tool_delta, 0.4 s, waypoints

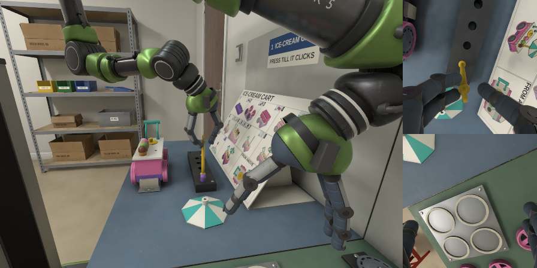R 117 194 222, -17 98 2, 97 17 -17, 126, tips 0 -75 146, 12 74 147, -12 74 147. L 13 177 519, 9 100 4, 93 -10 34, 20, tips 0 18 145, 12 -18 146, -12 -19 146. Base. Camera 313, 0 29 96, 100 -1 0

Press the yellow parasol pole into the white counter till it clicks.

R500500500500500500500 L500494555500500500501t500501500i500500500m500500500 B500500500
